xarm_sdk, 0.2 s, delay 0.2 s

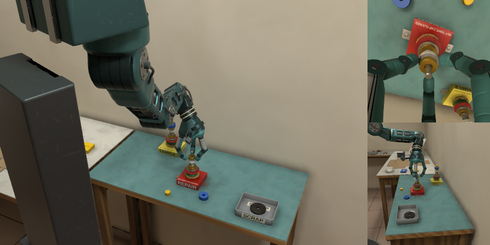R 497 223 122, 0 1 -100, -17 99 1, 36, tips 0 -26 153, 23 13 152, -23 13 153. Base. Camera -330 -638 949, 59 64 -50, 73 -68 -2
arm.set_servo_cartesian([496.9, 223.0, 122.0, 179.5, -0.1, -170.5])
arm.set_gripper_position(206)
arm.move_thumb(0.0, -26.1, 152.7)
arm.move_index(22.5, 13.0, 152.1)
arm.move_middle(-22.9, 13.2, 152.6)
base.move(0.0, 0.0, 0.0)

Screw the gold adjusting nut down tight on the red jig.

arm.set_servo_cartesian([495.5, 221.7, 121.8, 179.7, -0.2, -114.7])
arm.set_gripper_position(203)
arm.move_index(21.7, 12.6, 152.0)
arm.move_middle(-22.5, 12.8, 152.5)
